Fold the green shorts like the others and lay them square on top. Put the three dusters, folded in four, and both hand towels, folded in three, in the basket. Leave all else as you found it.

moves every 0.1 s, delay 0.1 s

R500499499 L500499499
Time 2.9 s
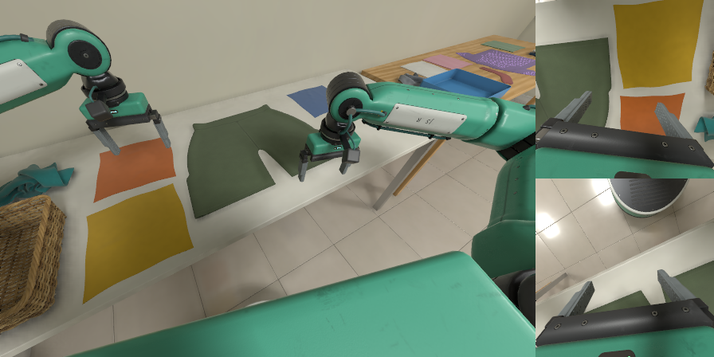C549 R540599338500600499402500478110e630554322 L423580344501600500403501477110e360539277 E487549

E509499
E531495
E563491
E596486
E623482
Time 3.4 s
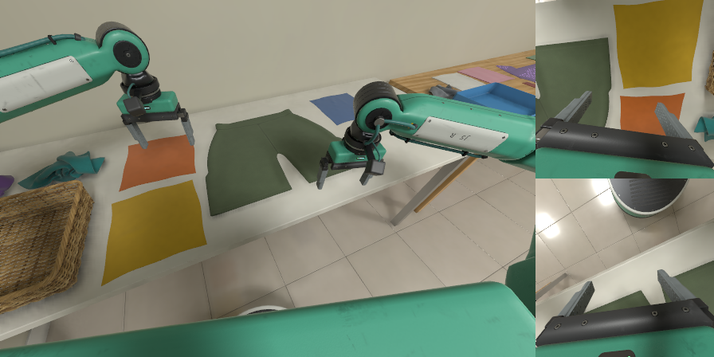C548 R557600330500600499400500494110e644555299 L442580355501600500400501493110e370539300 E496548

E639479
E642479
E632481
E610484
E578489
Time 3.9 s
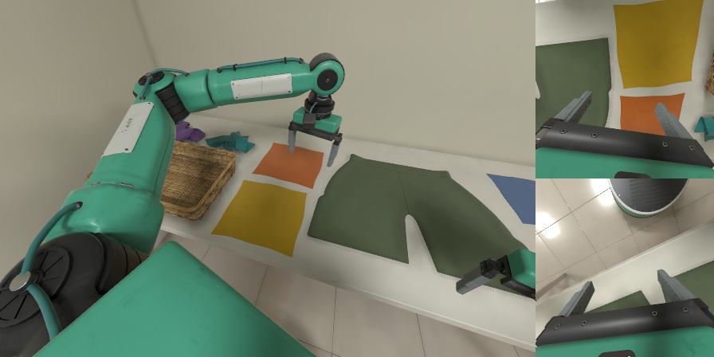C542 R609602267500600499422500562110e654557186 L541582362500600500421500561110e449541369 E538542

hold
hold
hold
hold
hold
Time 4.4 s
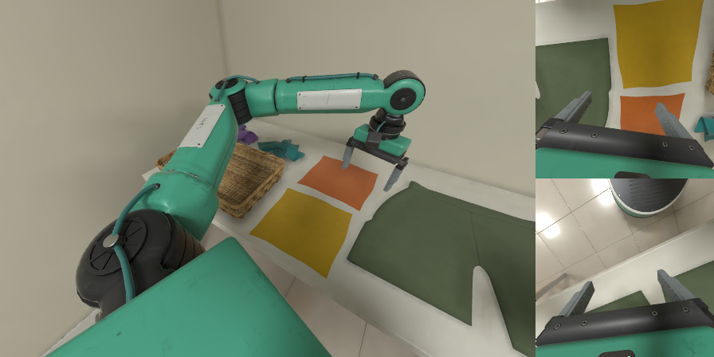C540 R615603244499600499436500577110e642558156 L567583351500600500435500576110e479542377 E550540

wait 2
E497499
E483498
E459495
E431492
E402489
E378486
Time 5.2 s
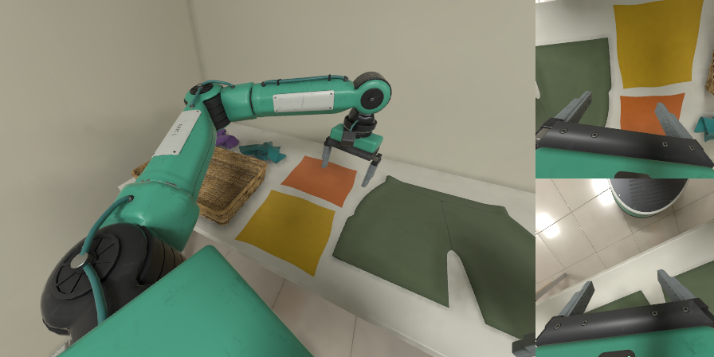C539 R611603260500600499425500567110e651558177 L549583359500600500425500566110e458542371 E542539

E358484
E343483
E335482
E334482
E339482
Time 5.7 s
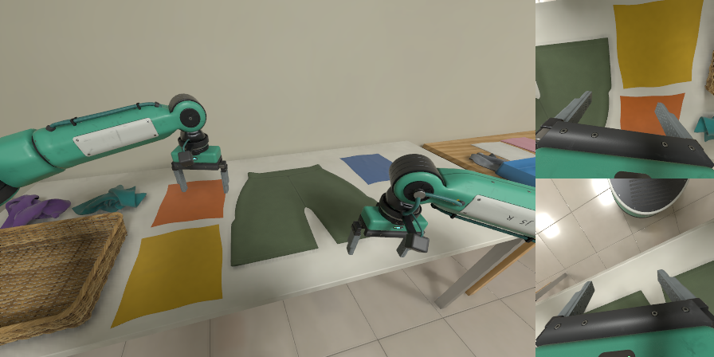C534 R559605326500600499400500496110e645560294 L445585354501600500400500495110e371544299 E498534

E351483
E368485
E392488
E419491
E450495
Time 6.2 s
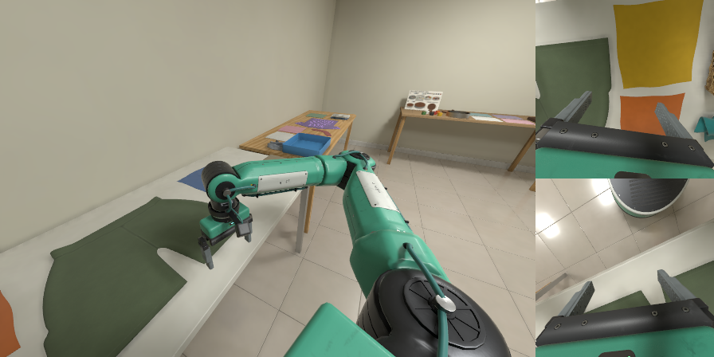C529 R472607336501600500433500426110e555562375 L372587274500600500434500425110e359546184 E452529

hold
hold
hold
hold
hold
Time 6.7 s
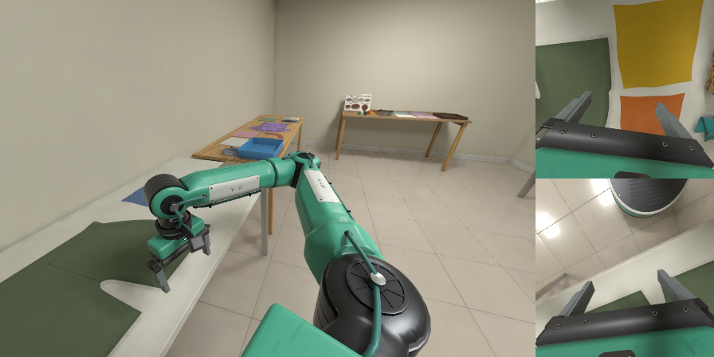C528 R453607329501600500447500415110e528562382 L366588251500600500448500415110e369547159 E442528

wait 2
R501497499 L501497499
R501490499e499492500 L501490499e500492501
R501482499e499484500 L501482499e500484502
R501476499e498480500 L501476499e500481502
R501479499e498483500 L501479499e499483502
R500481500e498482500 L500480500e499482502
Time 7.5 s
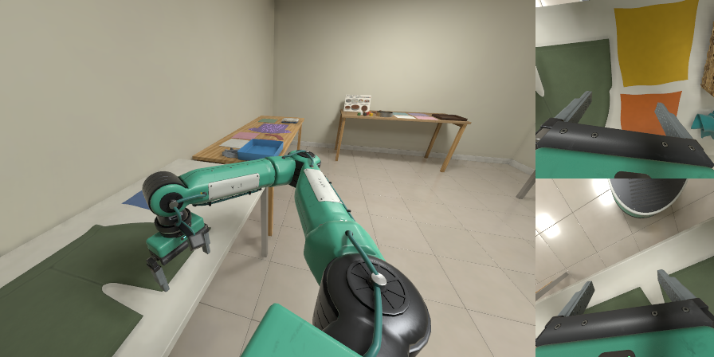C528 R453605329501600500447500415110e528561382 L366586251500600500448501415110e369546159 E442528

R500480500e499480500 L500480500e499480502
R500476499e499478500 L501477499e500478501
R501478499e499480500 L501479498e500480501
R501480499e499481500 L501480499e500482501
R501484499e499484500 L501483500e499484502
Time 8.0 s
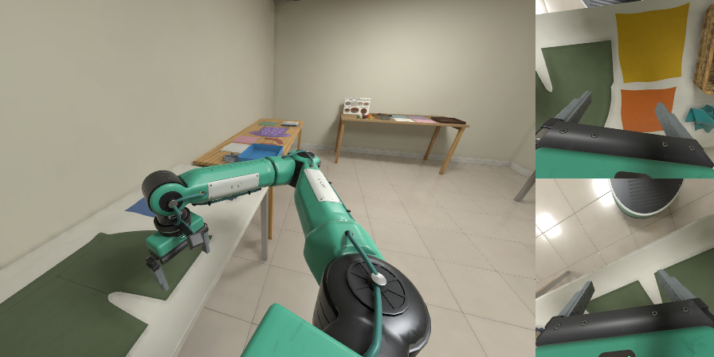C528 R453605329501600500447500415110e528562382 L366586251500600500448501415110e369546159 E442528

R501485499e499484500 L501484500e499483501
R501488499e499485500 L501488499e499485501
hold
hold
hold
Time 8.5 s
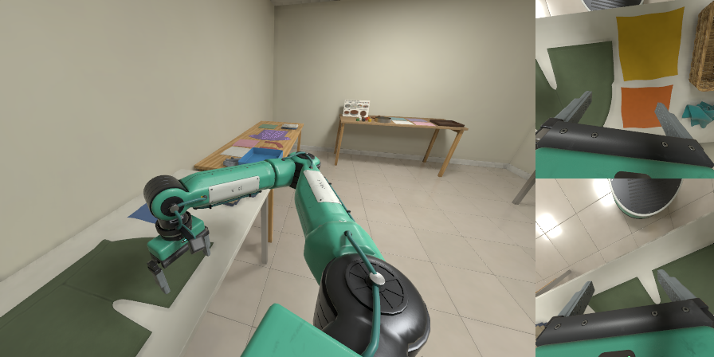C528 R453608329501600500447500415110e528563382 L366588251500600500448500415110e369547159 E442528

hold
R501498499 L501498499
hold
B501497500
B501493501
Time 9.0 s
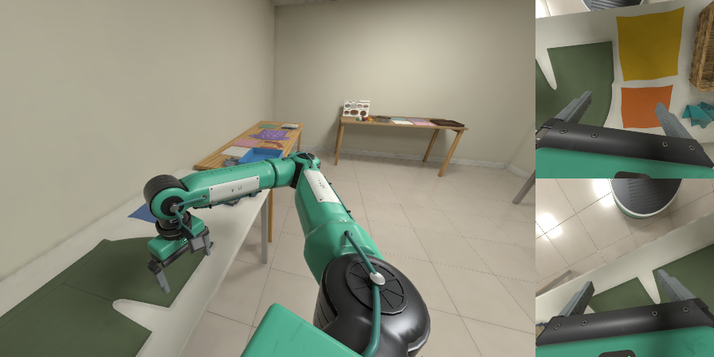C528 R453608329501600500447500415110e529563382 L366588251500600500448500415110e369547159 E442528

B502489502
B503484503
B504479504
B505475504
B506471505
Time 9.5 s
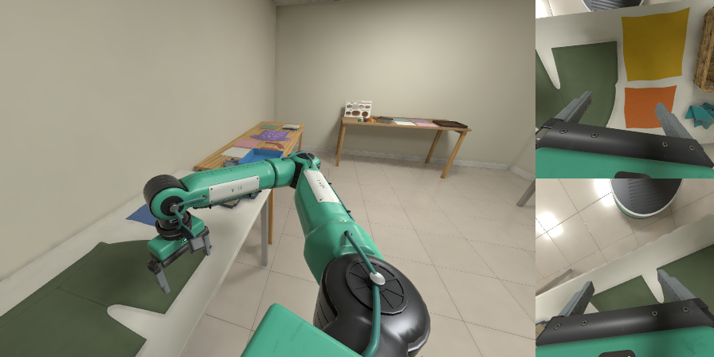C528 R453607329501600500447500415110e529563382 L366588251500600500448501415110e369547160 E442528

B507467506
B508462506
B509458506
B509455507
B510452508
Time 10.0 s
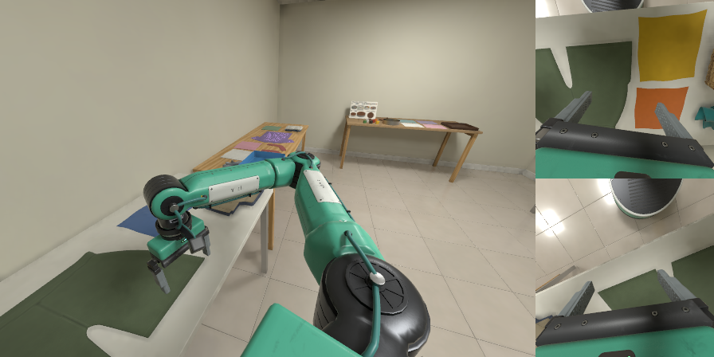C528 R453607329501600500447500415110e529563382 L366588251500600500448501415110e369547160 E442528

B510448509
B511445509
B512442510
B513439510
B513437510
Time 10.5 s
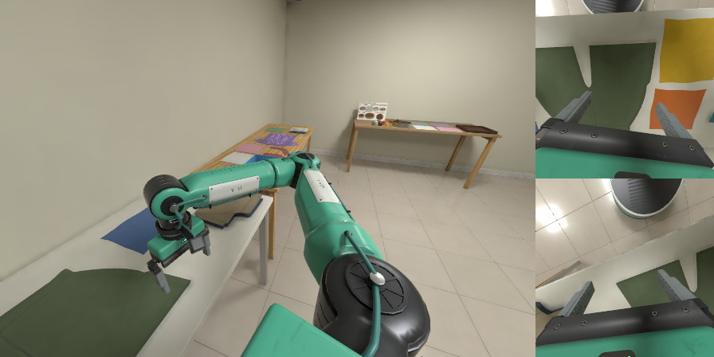C528 R453607329501600500447500415110e528563382 L366588251500600500448501415110e369547159 E442528

B513435511
B514433511
B514431511
B515430512
B515429512
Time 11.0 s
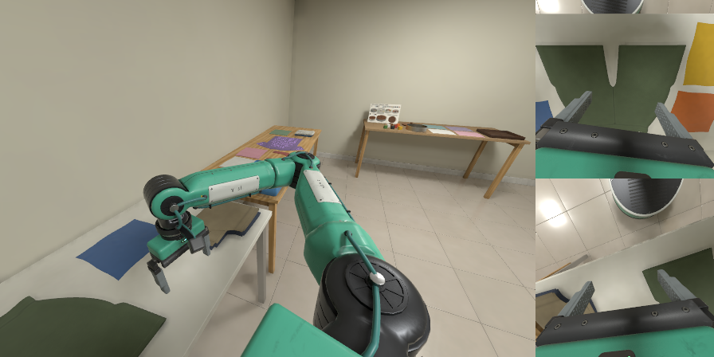C528 R453607329501600500447500415110e529563382 L366588251500600500448501415110e369547159 E442528

B515428512
B515428512
B515428512
B515428512
B515428512
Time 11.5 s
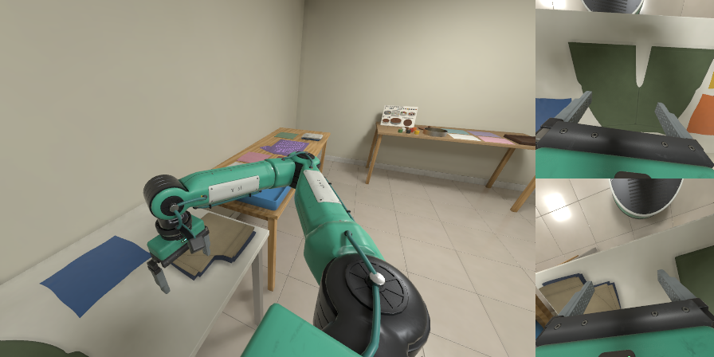C528 R453608329501600500447500415110e528563382 L366588251500600500448500415110e369547159 E442528

B515429512
B515430512
B514431511
B514432511
B514434511
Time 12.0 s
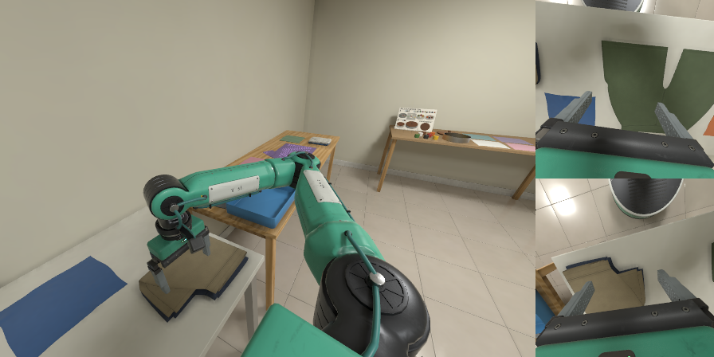C528 R453608329501600500447500415110e529563382 L366588251500600500448500415110e369547159 E442528

B513436511
B512439510
B512442510
B512444509
B511447509
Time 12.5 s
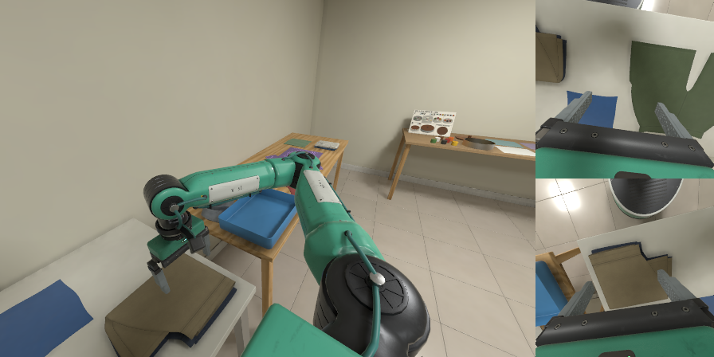C528 R453608329501600500447500415110e528563381 L366588251500600500448500415110e369547159 E442528

B510451508
B509454507
B509457507
B508461507
B507466506
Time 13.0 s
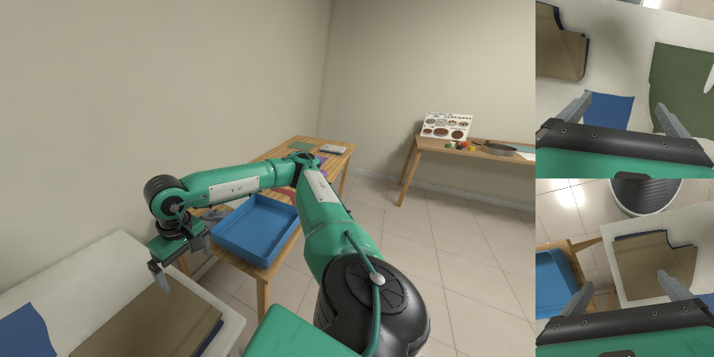C528 R453608329501600500447500415110e528563382 L366588251500600500448500415110e369547159 E442528

B506470505
B505474504
B504478504
B503483503
B503487502
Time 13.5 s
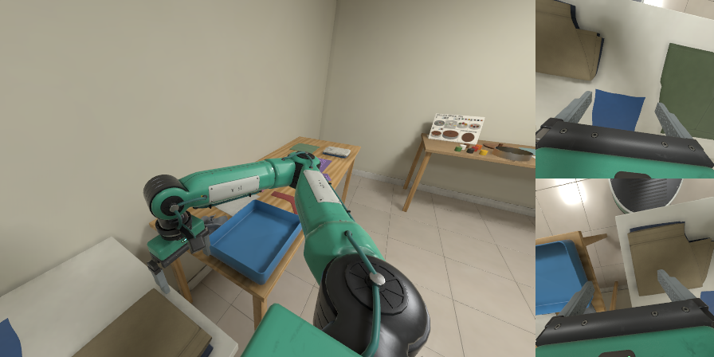C528 R453608329501600499447500415110e528563381 L366588251500600500448500415110e369547159 E442528

B502491501
hold
hold
hold
hold
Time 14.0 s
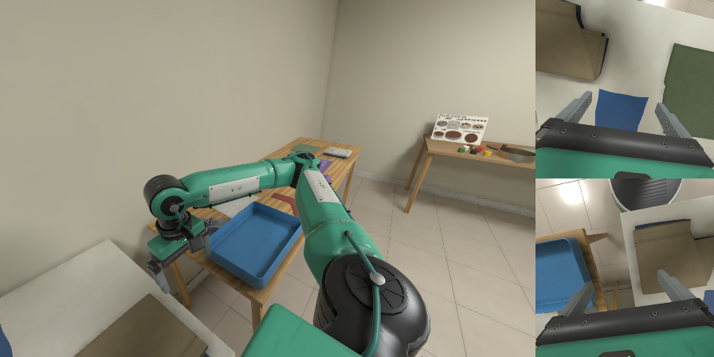C528 R453608329501600500447500415110e528563381 L366588251500600500448500415110e369547159 E442528

hold
hold
hold
hold
hold
E513505
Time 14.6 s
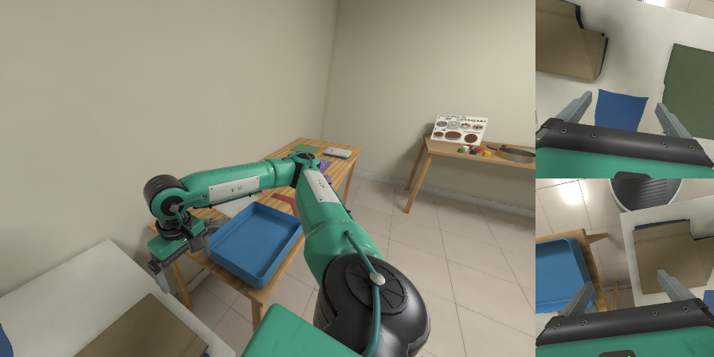C528 R453608329501600500447500415110e529563382 L366588251500600500448500415110e369547159 E442528

E540516
E574529
E604542
E624549
E628551
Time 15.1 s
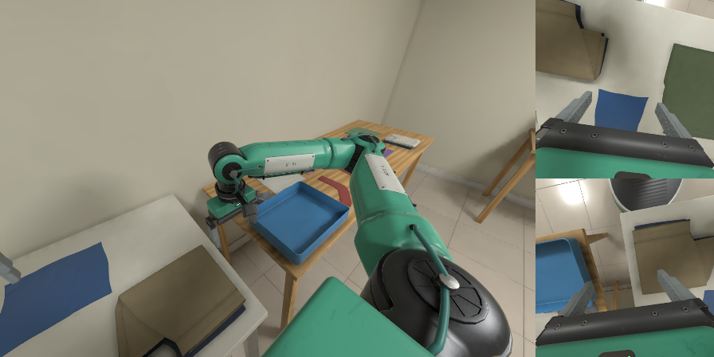C536 R489605340501600499422500437110e577560366 L381585295500600500423500436110e354544207 E461536

E617547
E591537
E555522
hold
hold
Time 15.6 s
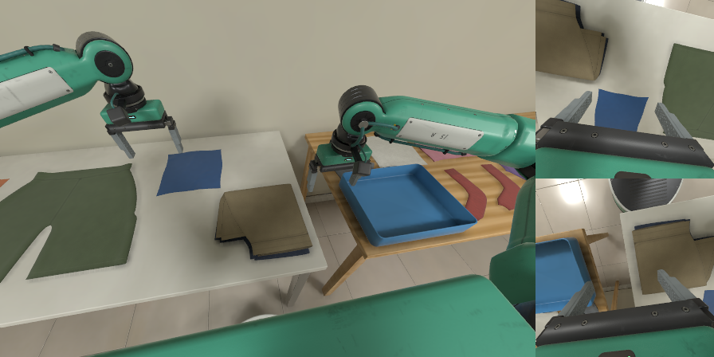C548 R547600334500600499401500485110e636555312 L431581349501600500401500483110e364540287 E491548

hold
hold
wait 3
B502504503
B505512508
B509520514
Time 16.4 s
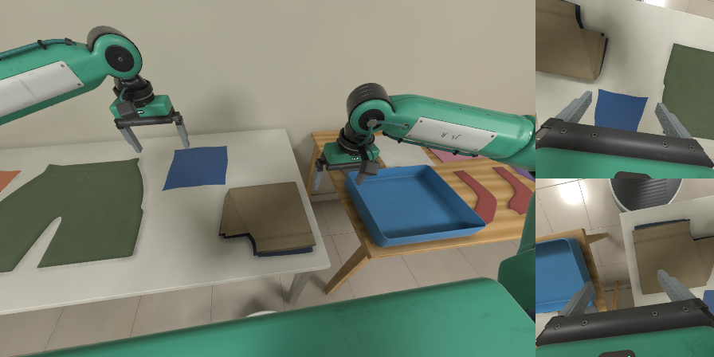C548 R549600333500600499401500486110e637555310 L433580350500600500401500485110e364539289 E492548

B513528519
B516536524
B519543529
B521548533
B523553536
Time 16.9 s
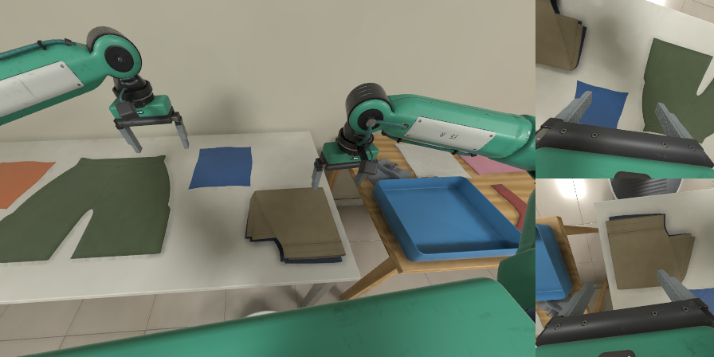C548 R548600333500600499401500486110e637555310 L432580350500600500401500485110e364540289 E492548

B525557539
B526560541
B526562543
B527563543
B527562542
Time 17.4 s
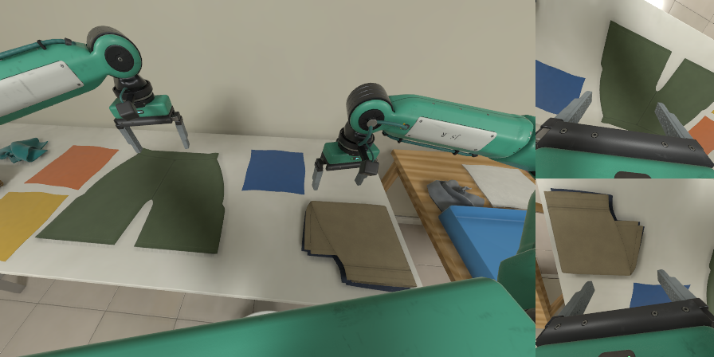C548 R549600333500600499401500486110e638555309 L433581350500600500401500485110e364539289 E492548

B526561541
B524558540
B523553537
B521548533
B518542529
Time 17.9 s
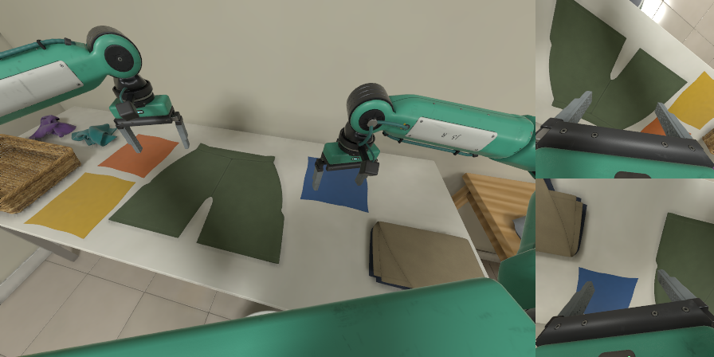C548 R549600333500600499401500486110e639555309 L433581350501600500401501485110e365539289 E492548

B515536524
B513528519
B509520514
B505512509
hold
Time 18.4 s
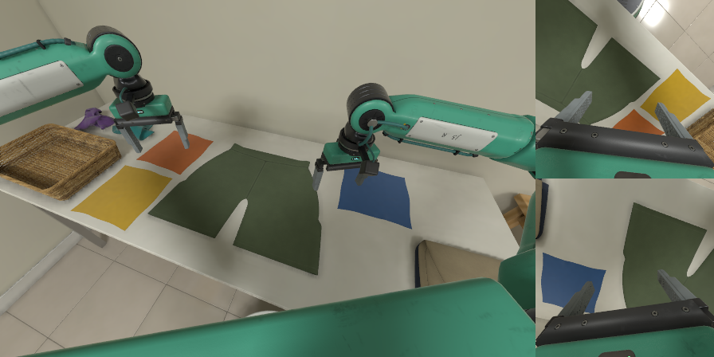C548 R549600333501600499401500486110e639555309 L433581350501600500401501485110e366539289 E492548

hold
hold
hold
hold
hold
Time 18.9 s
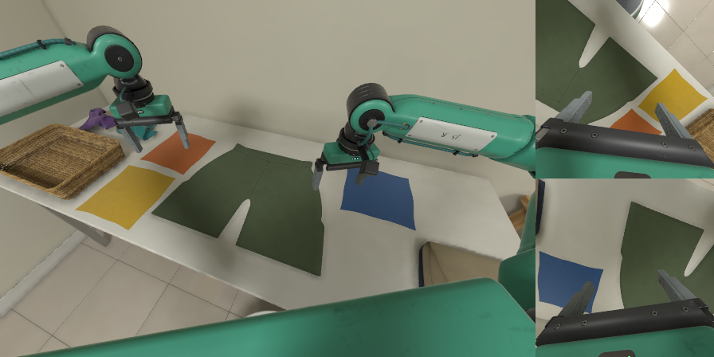C548 R549600333500600499401500486110e638555310 L433580350500600500401500485110e364539289 E492548

hold
hold
E497501
E483504
E465507
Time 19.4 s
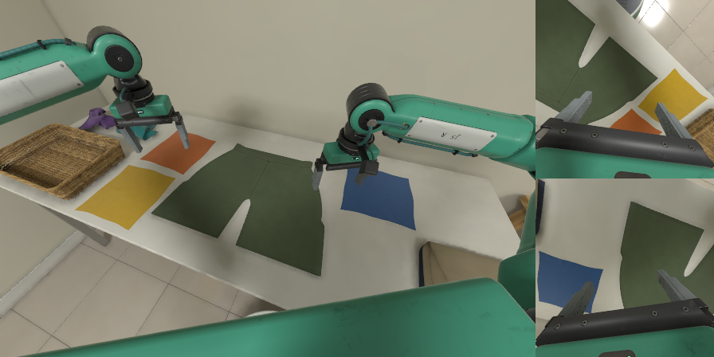C548 R549600333500600499401500486110e638555310 L433580350500600500401500485110e364539289 E492548

E458508
E468506
hold
hold
hold
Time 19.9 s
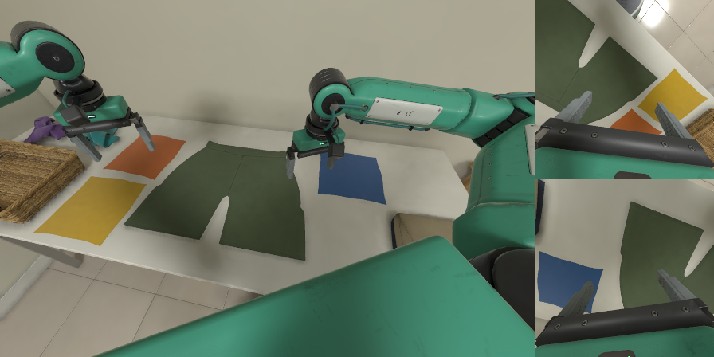C550 R531599340500600499405500470110e623555331 L414580338501600500405500469110e357539266 E482550

hold
hold
hold
R499499509501501500497 L511501495500501500497
R497500519502503500493 L523503491500503500493
R496501527502504500500 L532505488500505500500
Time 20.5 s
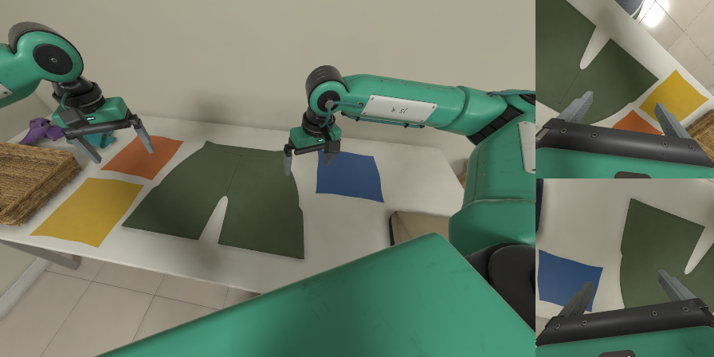C550 R530599343500600500404500471110e622555333 L417580336501600500405500470103e357539266 E482550

R495501533502505500488 L538507486500505500495
R495502534503506500500 L540508485500505500500
R495503533503505500484 L539509485500506500496e513499518
R495504532503505500500 L539510485500506500500e514499519
R495505531504505500495 L538511486500505500495e515502520
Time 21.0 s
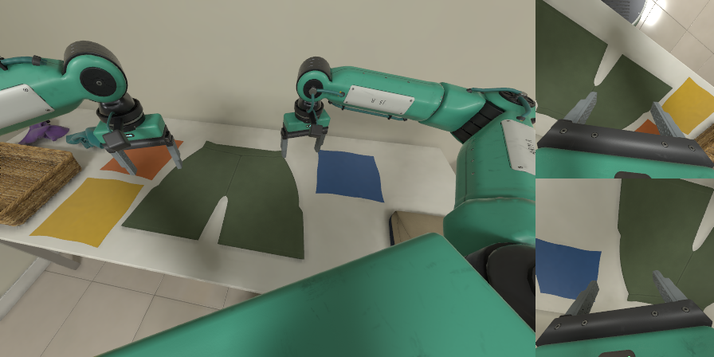C550 R527601361501600504402502480094e617556336 L437585329500600500402500480094e362539274 E482550

R495506530504505500500 L537513486500505499500e516504520
R494506529503505500495 L536514486500505499495
R494507528503505500500 L535514487500505500500
R495509527503504500496 L535515488500505500496
R496509526503504500500 L534516488500504499500
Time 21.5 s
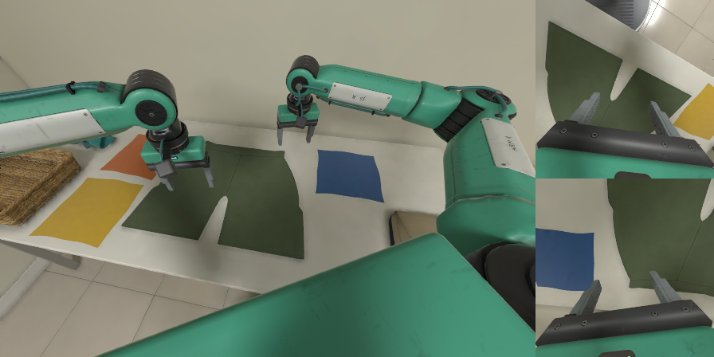C550 R525606378502600509401503490080e611557340 L458593322500600500401500489080e372540285 E482550

R495509525503505500495e487501507 L533517488500504499495
R495510524503505500500 L533517488500505500500
R494510523503504501496 L532518488500505500496
R495512522503504501500 L531519489500504500500
R495512521503504500495 L531519490500504499495e525508517
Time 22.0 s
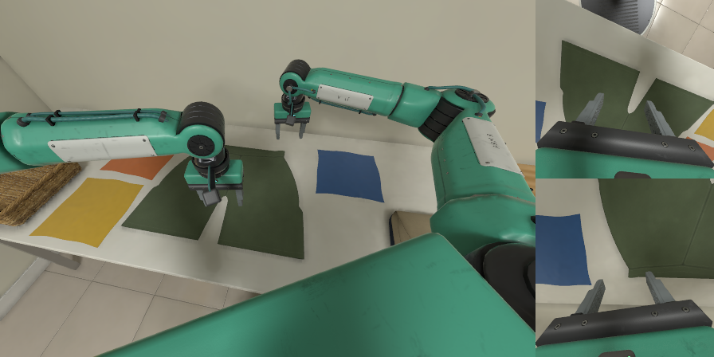C550 R522612392502599513400503498071e605559343 L476603317500600500400500498071e385544297 E482550

R495512519503504500500 L530519490500504499500e526509516
R495512518503504500495 L529520490501504500495
R495513518503503500500 L529521491501504500500
R495514517502503500496 L529521492500504500496
R495514516502504500500 L528521492500504499500
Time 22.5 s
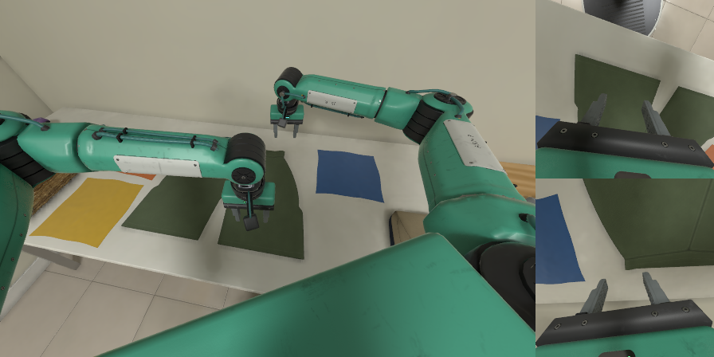C550 R520620404503598517400503505057e598562346 L493615312499600500400499505057e401550306 E482550

R495514515503504500496 L527521492500504499496
R494515513503503501500 L526522492500503500500
R496516512503503501496 L526523493501503500496
R496519512502503500500 L526525494501504499500
R495523512502503500496 L525527494500504499496e525515505
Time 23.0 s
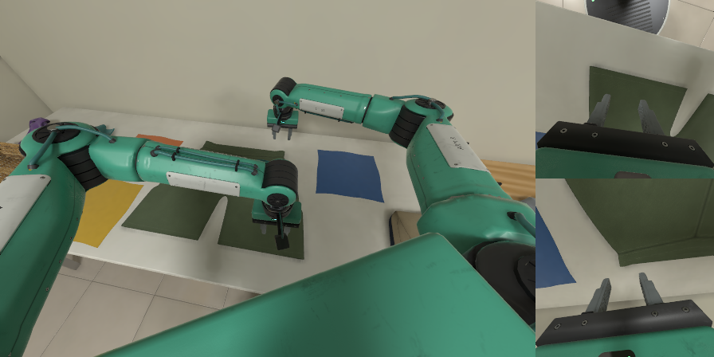C550 R517629412504598521401502512049e592566347 L509628309499600500401499512049e416558312 E482550

R495526511503503500500 L523529494500503500500
R496528509503503500497 L522530494500503500497
R497527507502503501500 L520529494
R496525505502502501500 L517526495501502499500
R497519504 L513520496501502499500
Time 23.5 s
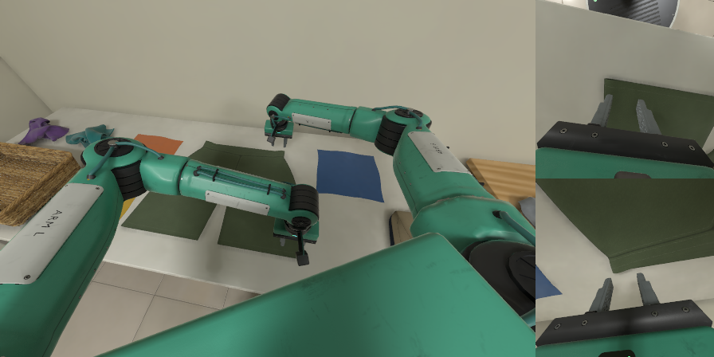C550 R515645418505597524402500518042e586573348 L521644306499600500402499517042e431568313 E482550

R498513502501501500500 L508514497
R498505501 L504507498
R499500499501500500497 L501502499500500500497
R500499499500500500497
hold
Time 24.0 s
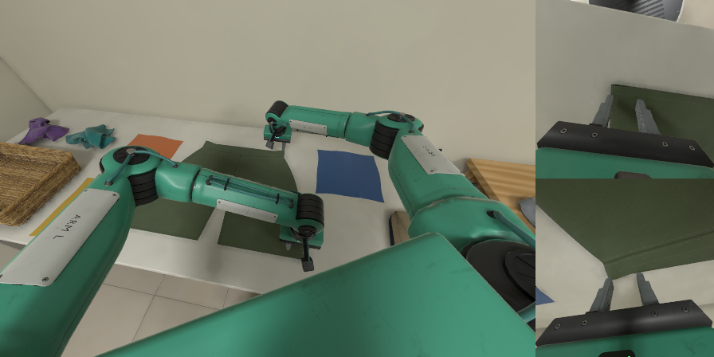C550 R515650419505597525402500519039e583576348 L524650306500600500402500519039e436573313 E482550

hold
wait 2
R499498498
R499497497 L499498498
R499497498
L499498498
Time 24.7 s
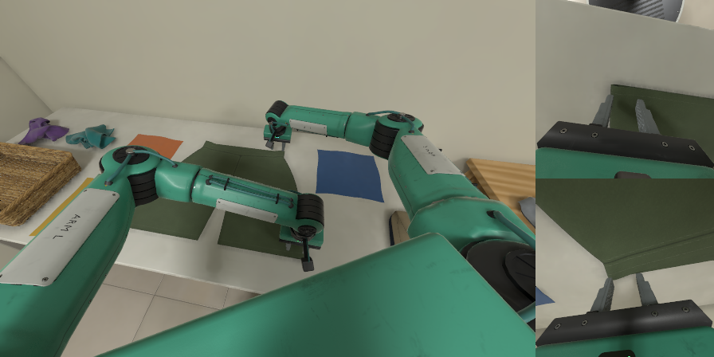C550 R515650419505597525402500519039e583576348 L524650305500600500402500519039e435573313 E482550

hold
hold
R500501497 L499503499
R500504496 L499506500
R500505495 L499506500
R499505495 L499506500
